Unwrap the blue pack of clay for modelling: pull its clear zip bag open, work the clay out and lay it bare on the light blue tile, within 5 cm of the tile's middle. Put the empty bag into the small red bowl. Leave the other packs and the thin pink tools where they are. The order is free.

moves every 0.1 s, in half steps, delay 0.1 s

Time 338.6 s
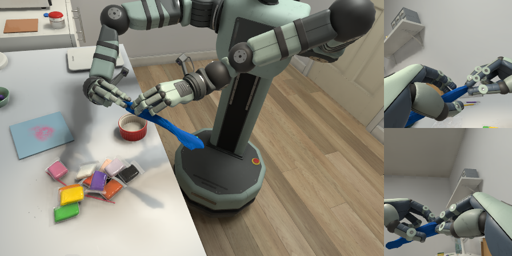C544 R472595361579501439463422450000t512532606i521541605m505546607r492536547e451590457 L481594357422560480530562572021t513478604i520444605m505444605r492466556e587544382

hold
hold
hold
L499498502
L496496502
hold
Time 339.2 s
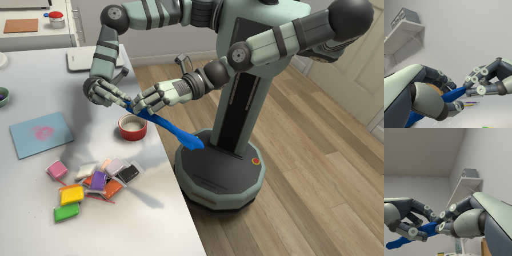C544 R472595361579501439463422450000t512532606i521541605m505546607r492536547e451590457 L481594357422560480529562572021t513478604i520444605m505444605r492466556e586544382

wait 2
Lt500497500i500504500m500503500
Lt500496500i500505500m500504500
Li500505500m500504500
Lt500496500i500506500m500504500
Lt500496500i500506500m500504500
